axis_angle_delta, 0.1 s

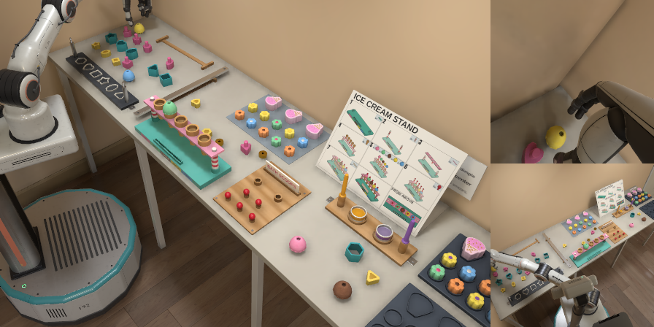R 642 658 83, 0 0 -100, 82 58 0, 84, tips 22 14 177, 34 119 178, 9 119 178, -14 57 94, -30 55 84. Base. Camera 189 -1514 1204, 30 64 -70, 90 -43 0

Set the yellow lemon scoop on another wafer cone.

position: 0.0 0.0 -0.5; rotation: 0.86 -0.43 -0.29 0.1; gripper: 8.2; thumb: 0.0 0.2 0.0; index: 0.0 -0.1 0.0; middle: 0.0 -0.2 0.0; ring: 0.0 0.0 0.0; little: 0.0 0.0 0.0
